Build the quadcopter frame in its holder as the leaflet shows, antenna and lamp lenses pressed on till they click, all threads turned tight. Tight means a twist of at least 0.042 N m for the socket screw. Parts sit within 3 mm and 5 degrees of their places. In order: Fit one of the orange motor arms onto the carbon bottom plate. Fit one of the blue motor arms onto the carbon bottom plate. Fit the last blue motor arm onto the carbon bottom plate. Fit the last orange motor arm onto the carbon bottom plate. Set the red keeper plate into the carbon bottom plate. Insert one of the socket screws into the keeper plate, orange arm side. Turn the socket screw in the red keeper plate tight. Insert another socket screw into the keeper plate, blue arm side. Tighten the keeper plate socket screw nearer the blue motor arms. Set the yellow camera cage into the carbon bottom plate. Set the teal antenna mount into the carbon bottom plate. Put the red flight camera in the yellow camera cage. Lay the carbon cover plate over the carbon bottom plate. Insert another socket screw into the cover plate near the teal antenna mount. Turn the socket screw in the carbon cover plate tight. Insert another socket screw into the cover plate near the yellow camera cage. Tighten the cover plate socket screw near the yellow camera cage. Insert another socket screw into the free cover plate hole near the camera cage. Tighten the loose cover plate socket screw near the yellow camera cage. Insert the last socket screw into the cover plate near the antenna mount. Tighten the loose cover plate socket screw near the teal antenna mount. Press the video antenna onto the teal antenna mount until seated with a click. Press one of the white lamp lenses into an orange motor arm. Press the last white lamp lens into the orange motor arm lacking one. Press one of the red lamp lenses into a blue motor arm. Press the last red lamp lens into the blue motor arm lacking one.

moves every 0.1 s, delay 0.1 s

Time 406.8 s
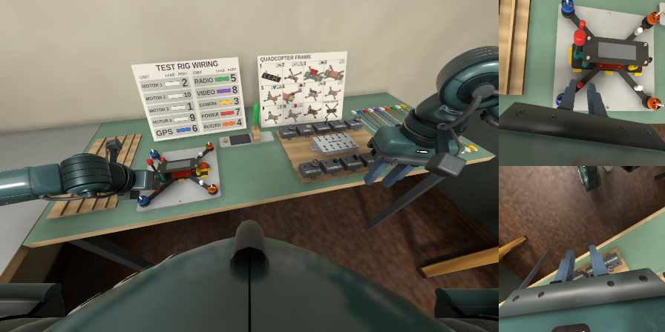C548 R575578306500600500401500516028e634538262 L429607325497587549600500506021e372540255 E500548

L506465485472499498500
L507465484470499498500
L507468484472499498500
L506476488479499499500
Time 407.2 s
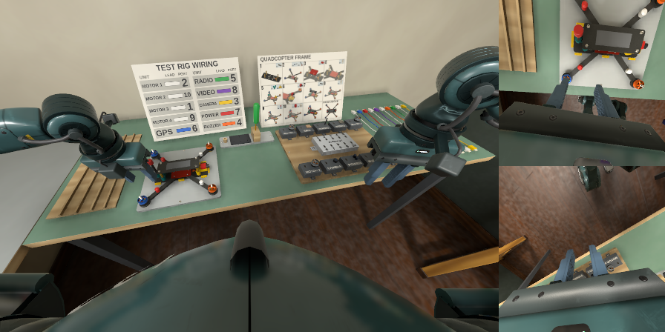C548 R575578306500600500401500516028e634538262 L431593319499599514600500507053e374534261 E500548

L503489494489500499500
hold
hold
hold
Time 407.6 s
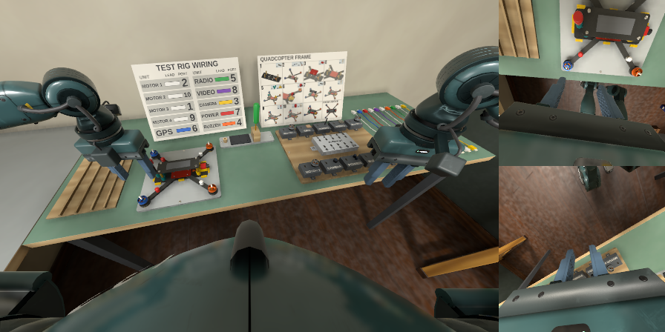C548 R575578306500600500401500516028e634538262 L432588317500600500600500507059e376530266 E500548

L500500500
hold
hold
hold
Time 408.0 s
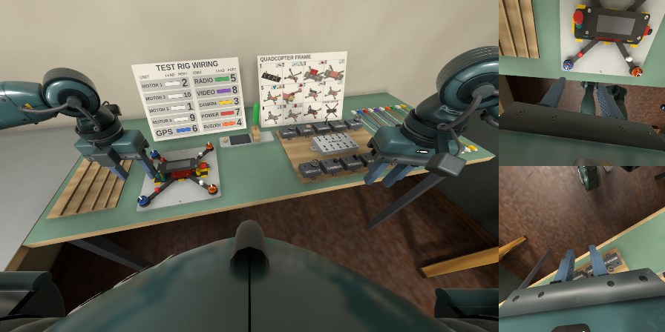C548 R575578306500600500401500516028e634538262 L432588317500600500600500507059e376530266 E500548

hold
hold
hold
hold
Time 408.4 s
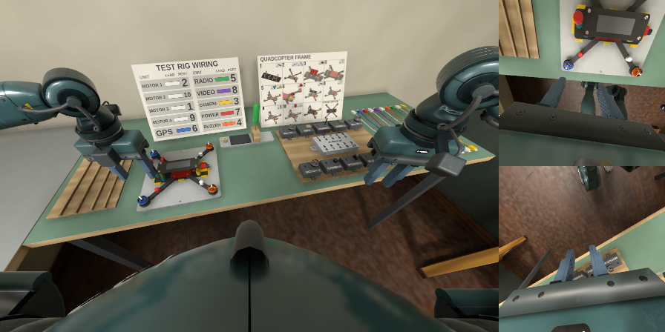C548 R575578306500600500401500516028e634538262 L432588317500600500600500507059e376530266 E500548

done
